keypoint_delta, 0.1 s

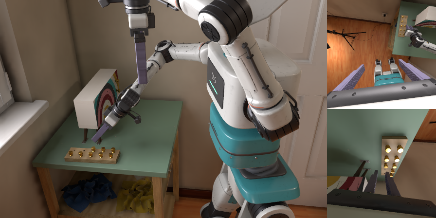R -320 785 1152, -65 76 7, -22 -10 -97, 28. L -76 355 859, 0 100 0, -11 0 99, 128. Base. Camera 1630, -2 49 87, 100 4 0

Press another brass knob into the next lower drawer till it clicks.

R489512483498498503507506501 L500500500501499501501500501 B500500500
